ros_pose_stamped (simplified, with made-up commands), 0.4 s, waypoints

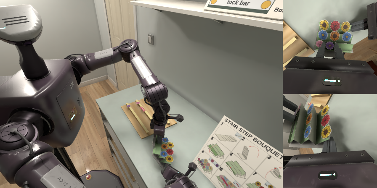R 526 -80 48, -19 84 -51, 77 -19 -61, 0. L 500 3 149, 3 -1 -100, -24 -97 1, 28. Base. Camera 416 -489 787, 0 81 -59, 100 -3 -4
right_pose: {position: {x: 0.5261, y: -0.0801, z: 0.0485}, orientation: {x: -0.759, y: -0.420, z: -0.139, w: 0.477}}
right_gripper: {position: 0.0005}
left_pose: {position: {x: 0.4995, y: 0.0027, z: 0.1495}, orientation: {x: 0.993, y: -0.119, z: 0.017, w: 0.005}}
left_gripper: {position: 0.0275}
base: {forward: 0.0000, left: 0.0000, turn_left: 0.000}

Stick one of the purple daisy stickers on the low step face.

right_pose: {position: {x: 0.5260, y: -0.0803, z: 0.0482}, orientation: {x: -0.760, y: -0.420, z: -0.139, w: 0.477}}
right_gripper: {position: 0.0003}
left_pose: {position: {x: 0.4994, y: 0.0032, z: 0.1471}, orientation: {x: 0.993, y: -0.117, z: 0.014, w: 0.006}}
left_gripper: {position: 0.0336}
